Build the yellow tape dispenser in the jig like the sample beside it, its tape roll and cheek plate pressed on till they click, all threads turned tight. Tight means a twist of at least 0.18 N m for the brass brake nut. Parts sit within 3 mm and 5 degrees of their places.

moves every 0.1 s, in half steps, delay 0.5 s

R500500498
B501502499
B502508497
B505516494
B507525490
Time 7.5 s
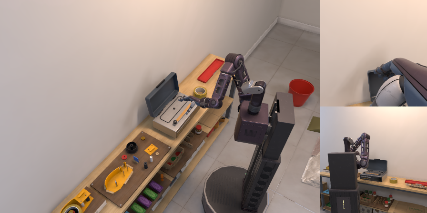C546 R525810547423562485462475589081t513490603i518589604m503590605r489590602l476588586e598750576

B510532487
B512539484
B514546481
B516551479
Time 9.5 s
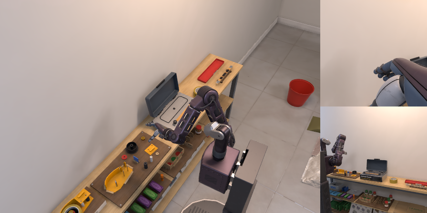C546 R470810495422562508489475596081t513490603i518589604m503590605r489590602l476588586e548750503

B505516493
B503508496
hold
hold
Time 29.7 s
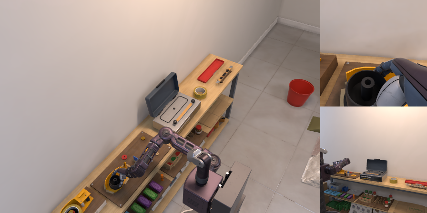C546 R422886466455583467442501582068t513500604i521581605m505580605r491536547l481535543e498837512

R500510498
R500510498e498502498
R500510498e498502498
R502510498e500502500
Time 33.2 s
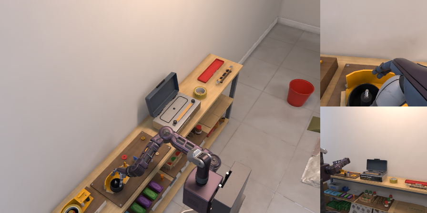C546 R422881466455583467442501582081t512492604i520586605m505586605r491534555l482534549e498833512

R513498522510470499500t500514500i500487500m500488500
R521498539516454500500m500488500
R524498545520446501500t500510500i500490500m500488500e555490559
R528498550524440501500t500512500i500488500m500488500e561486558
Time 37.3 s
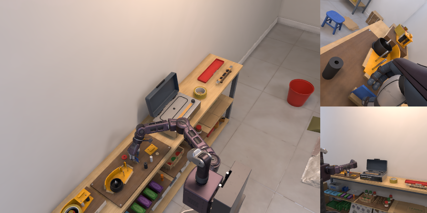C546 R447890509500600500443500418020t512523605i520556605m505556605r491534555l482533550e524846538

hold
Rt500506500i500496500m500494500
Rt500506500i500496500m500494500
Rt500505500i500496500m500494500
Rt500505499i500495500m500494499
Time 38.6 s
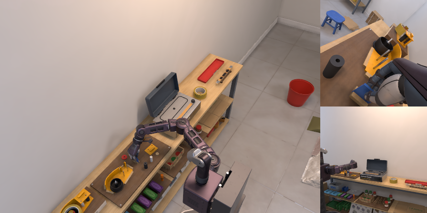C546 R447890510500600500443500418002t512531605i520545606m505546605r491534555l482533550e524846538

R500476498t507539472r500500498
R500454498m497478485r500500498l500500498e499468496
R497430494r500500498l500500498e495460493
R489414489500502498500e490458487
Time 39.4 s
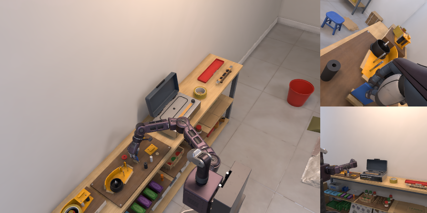C546 R447882509500600500443500418000t513535604i520545605m506545605r492533551l482533546e524841537

R478492481500564502500
R475494479500564502500e498448482
R473496476500564500500
R473496476502564500500r500501499l500501499
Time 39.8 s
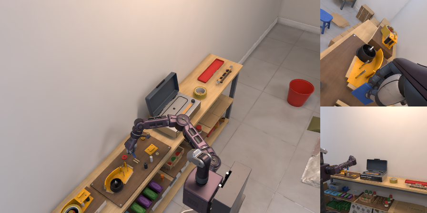C546 R443871507501600500422501438000t513535604i520545605m506545605r492533549l482534544e524833535

R471498476502566500500
R471496478500566502500
R473498478500566502500e461456441
R473498478500566502500r500501499
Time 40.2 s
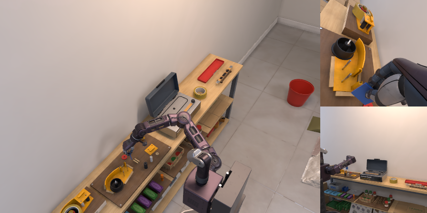C546 R439870503500600500404500472000t513535604i520545605m506545605r492534548l482535543e523823532

R473498478502564500500
R475504479500560500500e450502447
R480512481500544502500e460514465
R491524491500524502500
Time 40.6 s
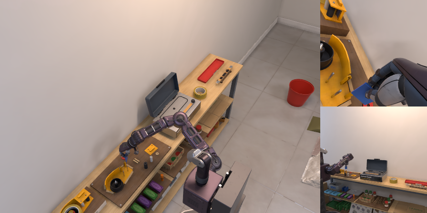C546 R433870499500600500402500518000t513535604i520545605m506545605r492535547l481535543e517814522

R499522496
hold
hold
hold
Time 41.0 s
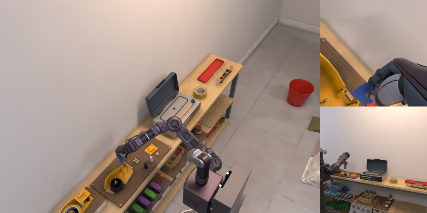C546 R427871495500600500416500555000t513535604i520545605m506545605r492536547l481536542e508813511

R501500496504498499500
R499502492512496498500
R497502490521496497500
R498502488523496495500
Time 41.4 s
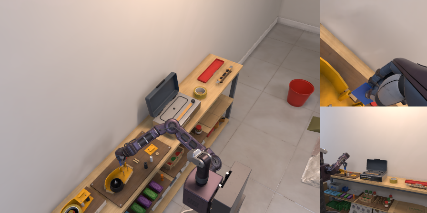C546 R427874495500600500418500558000t513535604i520545605m506545605r492536547l481536542e506814510

R497502490521498495500
R499504490517498496500
R499506492510498499500
R501508494
R500510498498500502500
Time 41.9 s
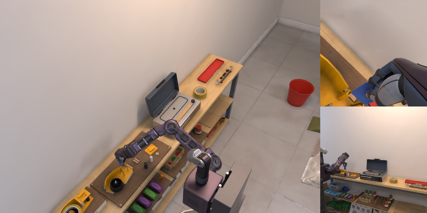C546 R427875494502599510417496556000t513535604i520545605m506545605r492536547l481536542e504813506

R502508500494500503500
R504508502491500507500
R506510503489500509500
R505510505487500508500e512514534
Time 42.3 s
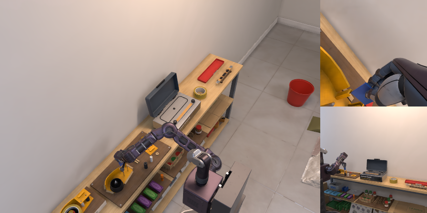C546 R426876493504598520416492554000t513535604i520545605m506545605r492536547l481536542e502813503

R505510505487500508500e512520536
R504510502489500507500e510518530
R504510501493500505500
R502508500496500503500
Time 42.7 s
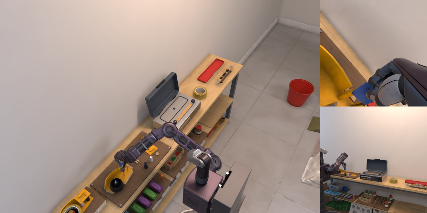C546 R427878494500599514416492554000t513535604i520545605m506545605r492536547l481536542e503814506

R502512500
R500512498
R500510498
R500510498
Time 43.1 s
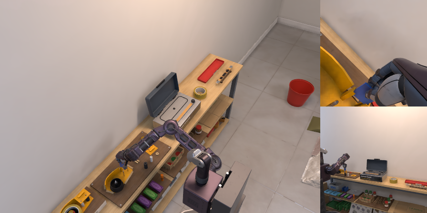C546 R427880494495600507417492555000t513535604i520545605m506545605r492536547l481536542e505818512

R502510498
R502512498e499518510
R500512498e498524512
R500512498e497522510
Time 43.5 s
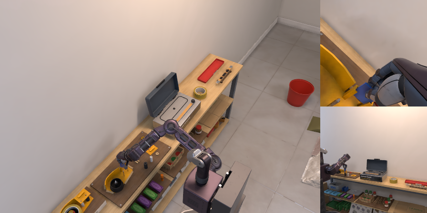C546 R427883495494600505417492555000t513535604i520545605m506545605r492536547l481536542e505819513

R500510498
R500510498
R500510498
R500510498
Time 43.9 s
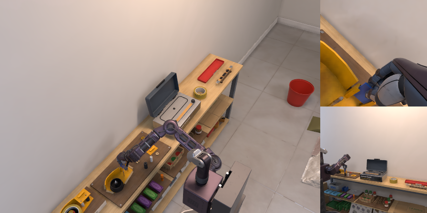C546 R428885495495600505417492555000t513535604i520545605m506545605r492536547l481536542e505822514

R502512496
hold
R500504498
R500500498
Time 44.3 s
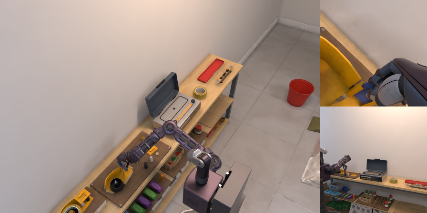C546 R427887495495600505417492555000t513535604i520545605m506545605r492536547l481536542e504824515

hold
hold
Rt505531482i496485492m498482489
Rt501512496i499495498m499494497
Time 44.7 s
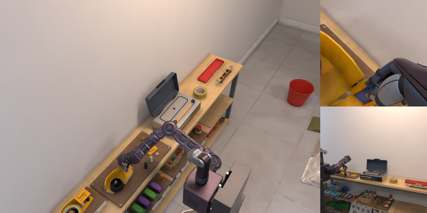C546 R428889495494600505417492555000t513535604i520545605m506545605r492536547l481536542e504825515

Rt500499500i499501500m500501500
Rt500497500i498503500m500503500
Rt500496500i500505500m500505500
Rt500491500i500510500m500509500r500500503l500499503
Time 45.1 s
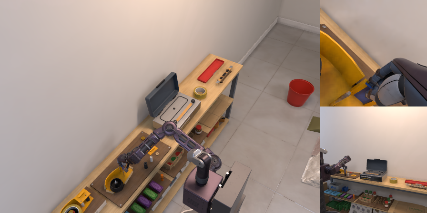C546 R428889495494600505417492555000t513535604i521545605m506545605r492536547l481536542e504825515

Ri500508500m500508500r500499503l501498504
Ri500504500m500504500r500498506l501498505
Rr500499504l500500503
Rr500500503l500500502
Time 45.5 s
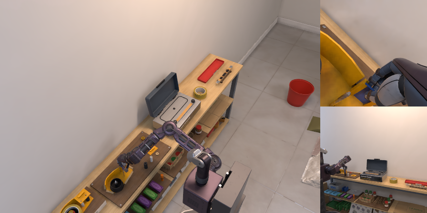C546 R428889494494600505417492555003t513532604i520548605m505547605r492536547l481536542e504825515

Rr500500502l500500501
Rl500500501
R502498498t499497501r500500502l500500501
R500494498
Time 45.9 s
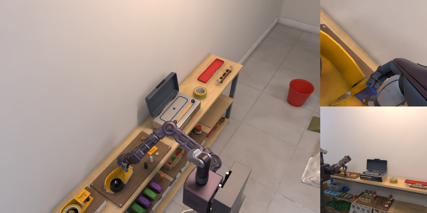C546 R427890495495600505417492555017t513525604i520555605m505555605r492534551l482533547e504825515

R500490498r500500501l501499501
R500484498
R502474498
R502458498
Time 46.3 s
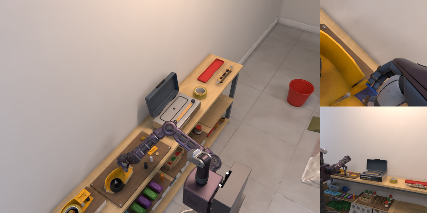C546 R427890495495600505417493555017t513525604i520555605m505555605r492534554l482534548e504825515

R502444498t500501500
R500444498e511468493
R500456498
R501476496
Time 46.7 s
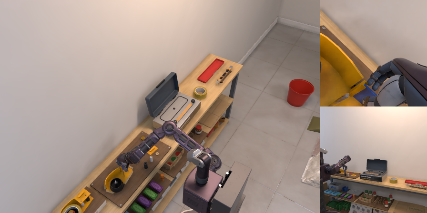C546 R427887494495600505417492555019t512523605i520555605m505555605r492534555l482533550e504824515

hold
hold
hold
Rt500499500i499501501
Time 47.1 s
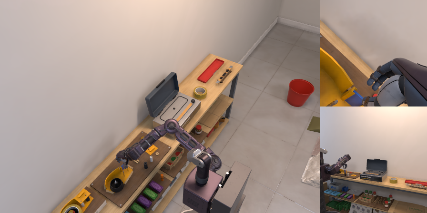C546 R428877495494600505417492555019t512523605i520555605m505555605r492534555l482533550e506818514

Rt500492501i499510502m499493495
Rt500480501i498522502m499484481
Rt500471499i495529499m500483467
Rt500473497i494524496m501490469
Rm501497478
hold
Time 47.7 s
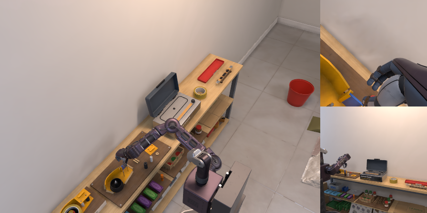C546 R428875494494600505417492555021t512522605i520558606m505553604r492534555l482533550e507818514

Ri499503499m500499495
Rm500500497
hold
R502498500t500508502i499495501
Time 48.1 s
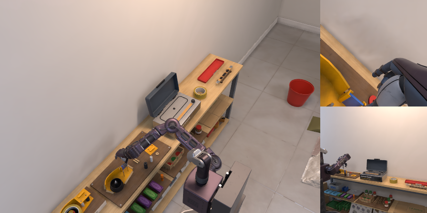C546 R428875494494600505417492555055t512494604i515586605m505536571r492534555l482533550e507818514

R519500507498502502500t500517501i499488501
R545502514493504505500t500516501
R571504525487506506500t500511500i500488500
R590504534483508508500t500511500i500488500
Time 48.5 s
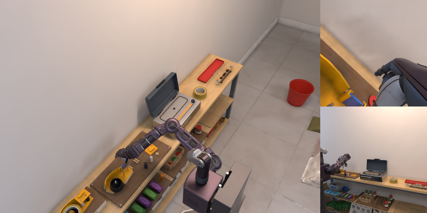C546 R428875494494600505417492555060t512489603i513588604m505536563r492534555l482533550e507818514

R600506537481510508500t500512500i500488500e594498570
R600506537481510508500t500503500i500495500e599504563
R600506535481510508500t501511499i501490499m500500499r500500499e605514560
R600506537481510508500t501500500i500496500m500501500r499500500e612524557
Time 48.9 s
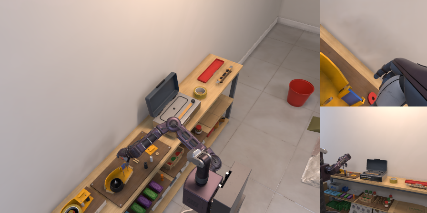C546 R433876496492600503418492557039t512505605i512577605m505536563r492534555l482533550e513817521

R594512534483508508500t500503500i500497500e611530548
R585520531483508506500t500511498i501488498m500500499
R556528519490506503500t500501500i500499500m500499500
R522532505t500499500i500502500m500500501
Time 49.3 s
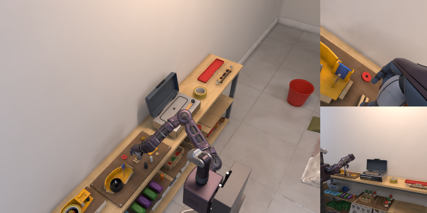C546 R455877505485598488423496564023t512515605i512564605m505536562r492534555l482533550e533819535

R502524498m500500501r501500500
R498510498
hold
hold
